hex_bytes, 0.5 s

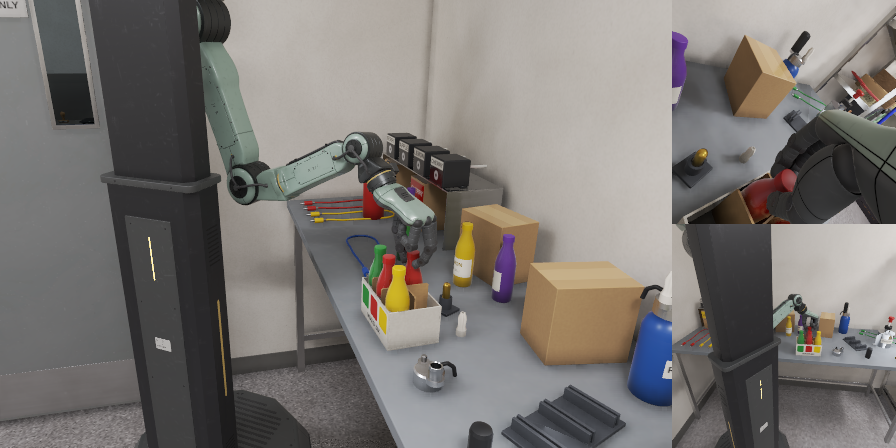R 168 425 984, 2 100 -6, 74 -6 -67, 15, tips 20 37 148, 31 71 149, 9 71 150, -14 52 67. Base. Camera 590, 0 33 94, 100 0 0

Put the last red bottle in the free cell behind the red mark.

801804823800800800FF17FF7DB80D80080080080080C800800800800800800800
